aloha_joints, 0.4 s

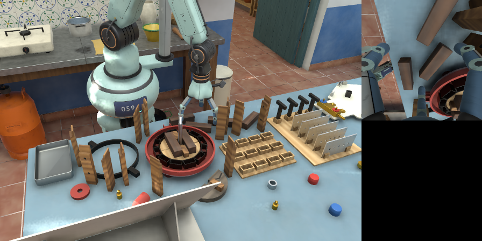R joints -33 22 126 -9 26 71, 308 215 53, 0 0 -100, 87 -50 0, 130, tips 0 -73 147, 63 36 147, -63 36 146. Torso joints 280. Base. Camera 1129 -180 687, -75 29 -59, 36 93 1
[-0.580, 0.377, 2.201, -0.162, 0.453, 1.246, 0.91, 0.000, -0.073, 0.147, 0.063, 0.036, 0.147, -0.063, 0.036, 0.146, 0.280, 0.000, 0.000, 0.000]

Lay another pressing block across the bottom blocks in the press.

[-0.575, 0.440, 2.202, -0.186, 0.389, 1.267, 0.78, 0.000, -0.061, 0.147, 0.053, 0.030, 0.147, -0.052, 0.030, 0.146, 0.280, 0.000, 0.000, 0.000]
